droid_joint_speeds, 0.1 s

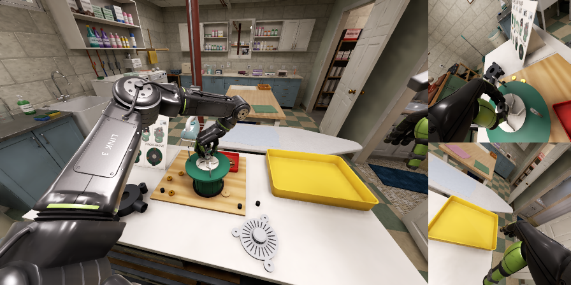R joints 119 44 -93 84 -96 81 -137, 578 -239 1209, -1 0 -100, 100 -4 -1, 96, tips 15 -12 123, 21 106 124, 4 106 125, -13 107 122, -28 104 102. L joints 119 26 -128 75 109 -110 157, 503 283 1065, -1 0 -100, 53 -85 -1, 17, tips 15 -30 124, 23 -61 125, 6 -63 125, -11 -43 56, -22 -42 51. Torso joints 434. Base. Camera 103 41 1423, 74 39 -55, 47 -88 0

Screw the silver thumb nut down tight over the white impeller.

[0.00, 0.00, 0.00, 0.00, 0.00, 0.00, 0.00, 0.00, 0.000, 0.000, 0.000, 0.000, 0.000, 0.000, 0.000, 0.000, 0.000, 0.000, 0.000, 0.000, 0.000, 0.000, 0.000, -0.02, 0.01, 0.00, 0.01, -0.01, 0.02, 0.01, 0.98, 0.000, 0.000, 0.000, 0.000, 0.000, 0.000, 0.000, 0.000, 0.000, 0.000, 0.000, 0.000, 0.000, 0.000, 0.000, 0.000, 0.000, 0.000, 0.00]
